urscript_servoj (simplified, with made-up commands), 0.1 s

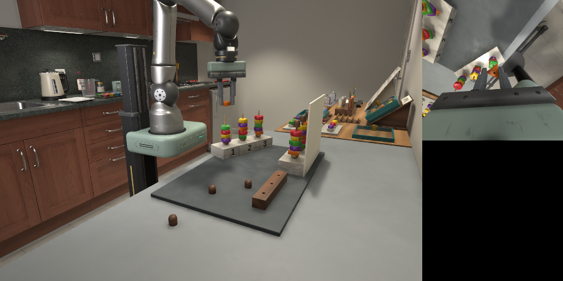R joints -17 2 -39 120 1 59 30, 392 -131 195, 1 0 -100, -78 -62 -1, 25. Torso joints 502. Base. Camera 761 -892 314, -47 84 -28, 87 49 -2
servoj([-0.3049, 0.0271, -0.6721, 2.0908, 0.0215, 1.0220, 0.5192])
rq_move(198)
set_torso([0.502])
set_base([0.000, 0.000, 0.0000])

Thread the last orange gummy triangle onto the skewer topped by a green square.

servoj([-0.3256, -0.0040, -0.6538, 2.0874, -0.0012, 1.0579, 0.6395])
rq_move(202)
